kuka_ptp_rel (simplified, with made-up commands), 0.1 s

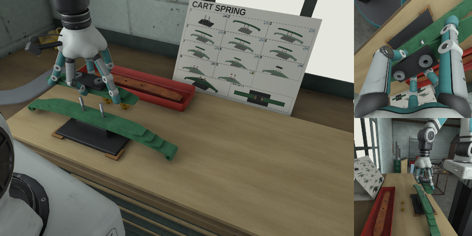R joints -32 15 125 0 40 23, 416 222 177, 0 -1 -100, 99 16 0, 31, tips 0 -30 146, 95 -32 143, 11 17 145, -11 17 146, -91 -32 144. Torso joints 766. Base. Camera 62 -237 546, 65 38 -66, 52 -85 2

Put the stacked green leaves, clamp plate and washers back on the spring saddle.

PTP_REL {A1 -0.41, A2 0.74, A3 0.28, A4 -0.24, A5 -1.15, A6 0.78}
GRIP(16.2)
SET_middle({middle_x 1.4, middle_y -0.1, middle_z 1.0})
SET_ring({ring_x -1.0, ring_y 0.0, ring_z 0.0})
